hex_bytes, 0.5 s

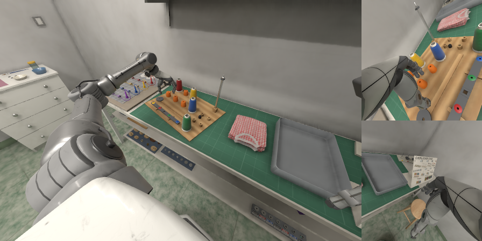R 311 229 47, 0 100 0, 99 0 -10, 104, tips 9 -10 133, 25 112 135, 7 113 135, -11 113 131. L -93 434 721, 1 100 0, -97 1 -26, 69, tips 12 -8 134, 25 -94 136, 7 -94 135, -11 -43 71. Base. Camera 551, 0 70 71, 100 0 0

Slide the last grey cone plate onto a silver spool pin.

8058008018008008000008008008008008008008008008008008008004B7A33A707FB8138AA539800800800800800800800800800800800800800800800
